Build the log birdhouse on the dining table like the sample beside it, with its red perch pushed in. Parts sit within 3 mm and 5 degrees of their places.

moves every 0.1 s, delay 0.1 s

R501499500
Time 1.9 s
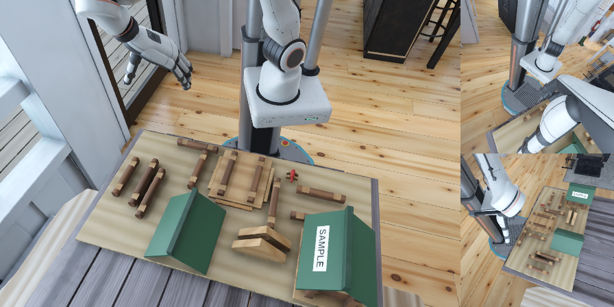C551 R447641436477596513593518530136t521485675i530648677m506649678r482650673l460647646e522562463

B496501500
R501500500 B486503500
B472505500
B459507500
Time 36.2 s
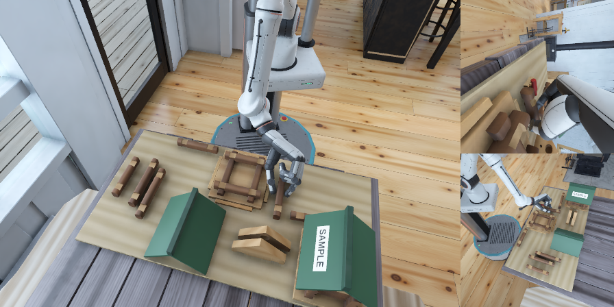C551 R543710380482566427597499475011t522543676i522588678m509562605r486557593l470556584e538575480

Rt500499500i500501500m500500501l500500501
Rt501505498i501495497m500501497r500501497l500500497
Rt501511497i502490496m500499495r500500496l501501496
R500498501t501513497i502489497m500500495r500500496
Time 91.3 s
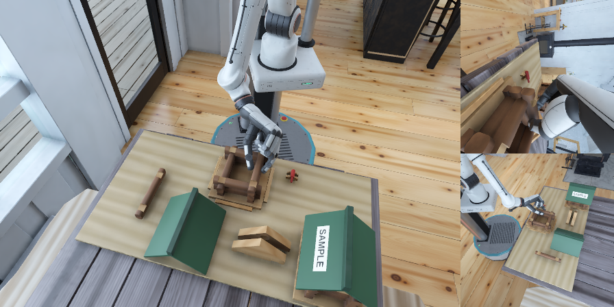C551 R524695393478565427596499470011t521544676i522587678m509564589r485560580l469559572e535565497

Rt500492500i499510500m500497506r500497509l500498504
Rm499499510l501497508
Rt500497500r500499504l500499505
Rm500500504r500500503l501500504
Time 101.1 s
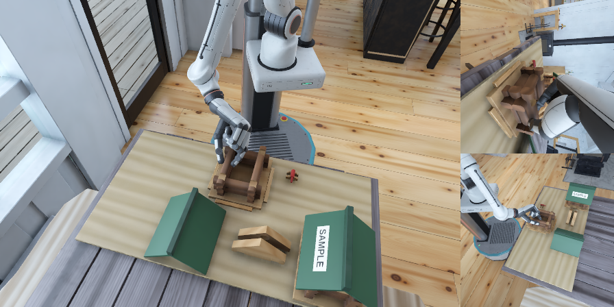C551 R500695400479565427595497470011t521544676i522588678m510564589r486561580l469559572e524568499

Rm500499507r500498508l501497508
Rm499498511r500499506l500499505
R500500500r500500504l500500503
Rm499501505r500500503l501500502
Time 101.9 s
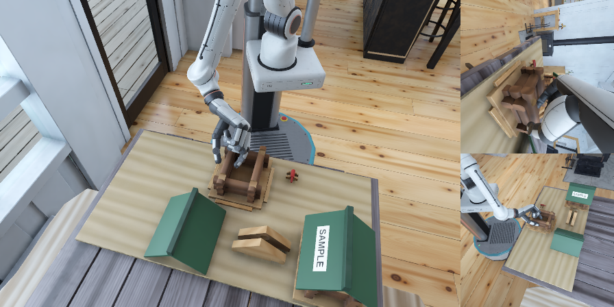C551 R500695400479565427595497470024t521535676i522598678m509562604r486558591l470556583e524568499

R500494501
R500484501l501500501
R501478500502502498500
R502480497504506493500
R504484492506508489500
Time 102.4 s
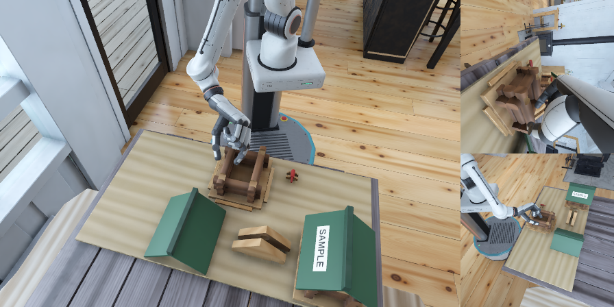C551 R500690400479566428595497469024t521535676i522598678m509562605r486558593l470556584e527566502

R506488489507509487500
R508491486508510487500
R509492484507511487500
R510493484507510487500
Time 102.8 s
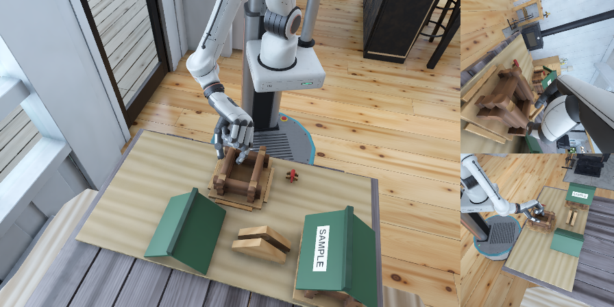C551 R502685396483576438588484455024t521535676i522598678m509562605r486558594l470556585e530565502

R510493484507510487500
R510494483507510487500
R510495482507510487500
R510495481507510487500
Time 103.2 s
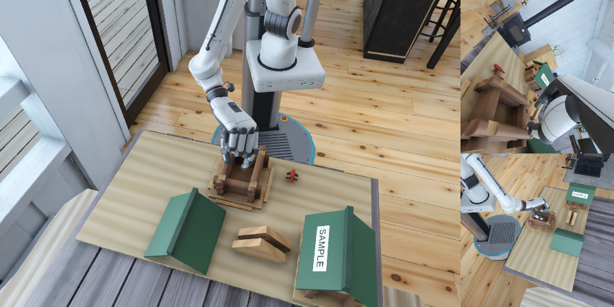C551 R507683389490586449575473440024t521535676i522598678m509562605r486558594l470556585e531566499

R511495481507510487500
R511496481507511487500
R511496481506511488500
R511497481506510488500
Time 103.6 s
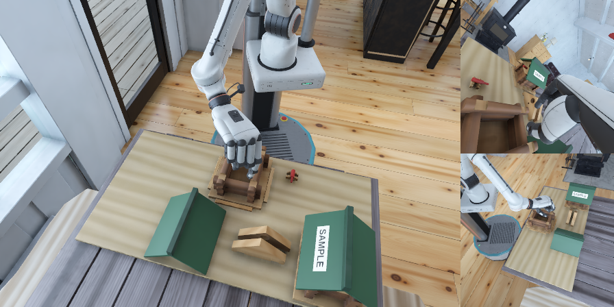C551 R511682381501592460559467426024t521535676i522598678m509562605r486558594l470556585e531567495

R510498481507510487500
R510498481507510487500
R510498481506510488500
R510498481506510488500
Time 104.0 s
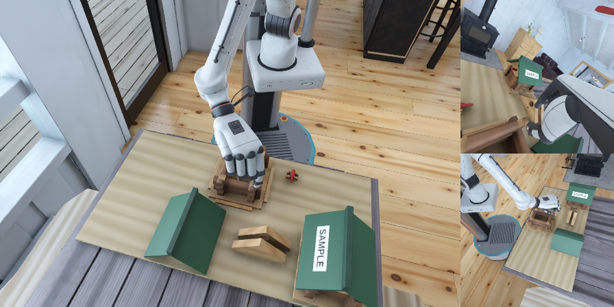C551 R516682372514594470540467415024t521535676i522598678m509562605r486558594l470556585e531570490

R511499481506511487500
R510499482507511487500
R510500483507510488500
R510499482506510488500
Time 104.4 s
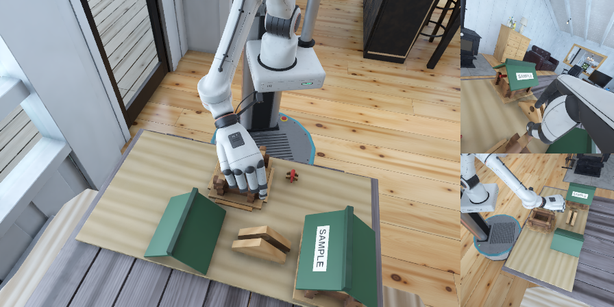C551 R521682364528593476520470407024t521535676i522598678m509562605r486558594l470556585e531574484

R510501482506510488500
R510501482507510488500
R510502483507510488500
R509502484506511487500
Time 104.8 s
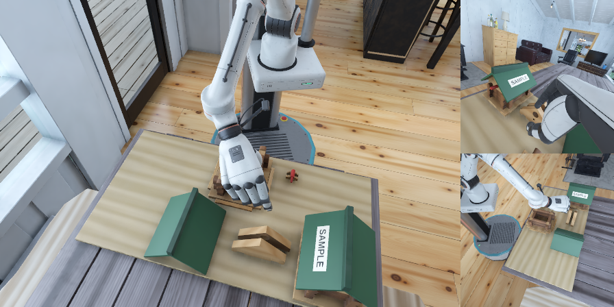C551 R526683356542589481501479402024t521535676i522598678m509562605r486558594l470556585e531578479

R510503484507511487500
R509505485507511488500
R508506485507511487500
R506507489506509489500
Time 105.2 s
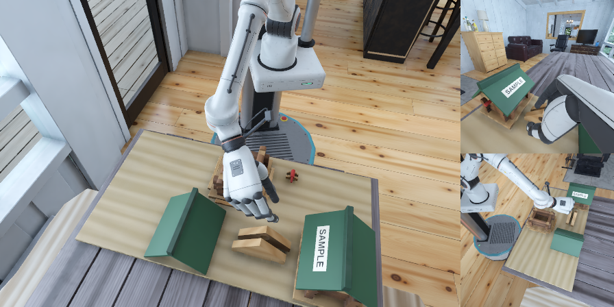C551 R531684348556581483482492402024t521535676i522598678m509562605r486558594l470556585e531583473

R504507493504506492500
R503504497501504496500
R501502499500502499500
hold
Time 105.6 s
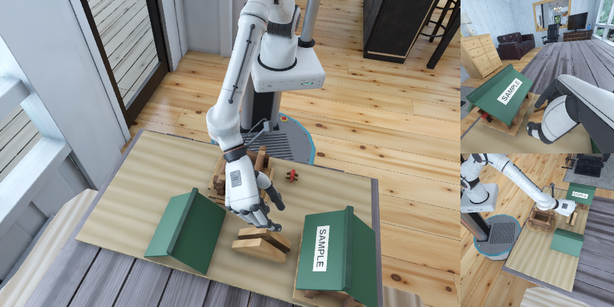C551 R533687344565574482472501404024t521535676i522598678m509562605r486558594l470556585e530586470

hold
hold
hold
R501506502500500501500
R502514503500500502500
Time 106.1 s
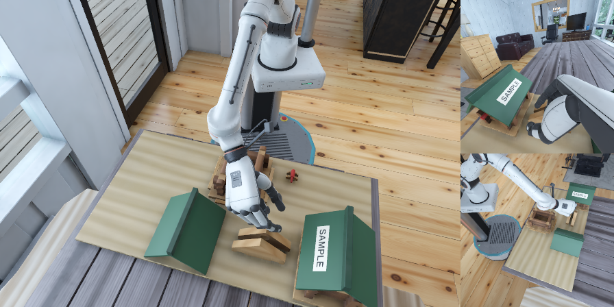C551 R533687344564574481472501404024t521535676i522598678m509562605r486558594l470556585e530586470

R502516502
R500513501
R499509501
R499505501
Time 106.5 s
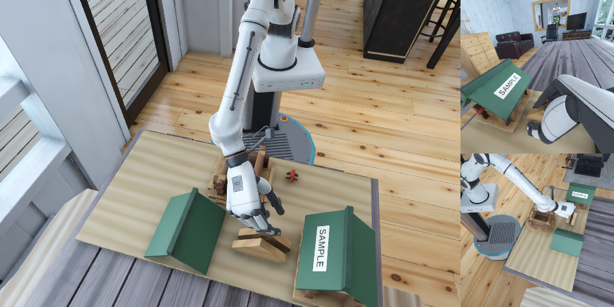C551 R533694345563575482472500404024t521535676i522598678m509562605r486558594l470556585e530588468

R498501501
R495499502
R490499504
R487499505
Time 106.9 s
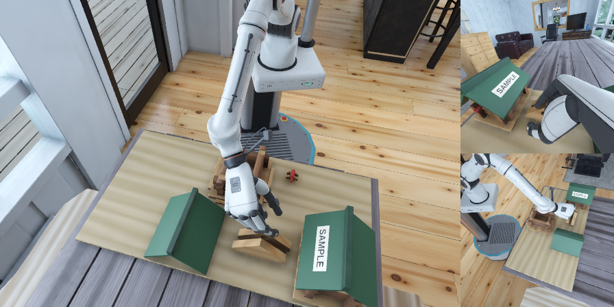C551 R532695345563575482472500404024t521535676i522598678m509562605r486558594l470556585e529589468

R485499505
R484499505
R484499505
R486500506
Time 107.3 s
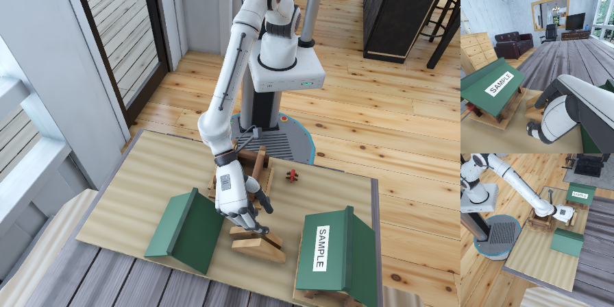C551 R525695347563575481471500404024t521535676i522598678m509562605r486558594l470556585e527590468

R489499505
R494499502
R499498501
R502496501
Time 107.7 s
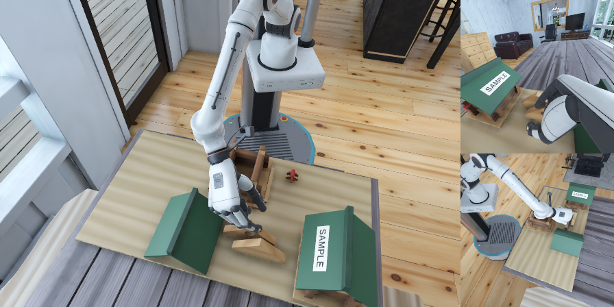C551 R521695348563575482472500404023t521535676i522598678m509562605r486558594l470556585e524590469

R502490501
R501487500
R500490500
R501496501500500500500
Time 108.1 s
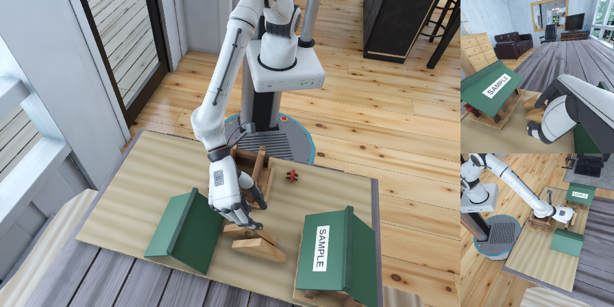C551 R521692348563575481471500404023t521535676i522598678m509562605r486558594l470556585e525589470

R501498501
hold
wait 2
R498490499
R495481497
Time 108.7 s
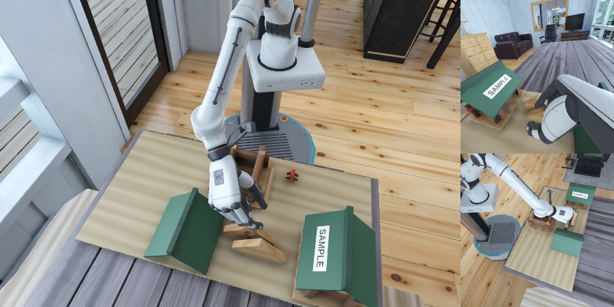C551 R521691348563575482471501404023t521535676i522598678m509562605r486558594l470556585e525588470

R486481491
R480490486500499500500
R482502487
R490507493
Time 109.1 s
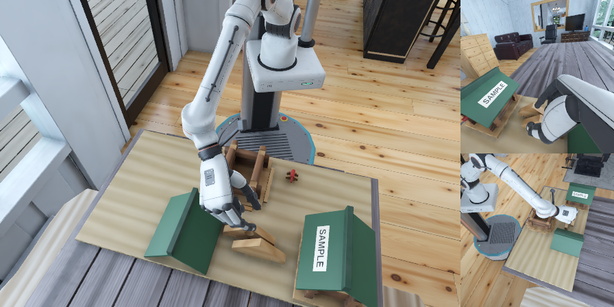C551 R516685344563575482472501404023t521535676i522598678m509562605r486558594l470556585e523590470

R497506498
R499501500499500500500
hold
hold
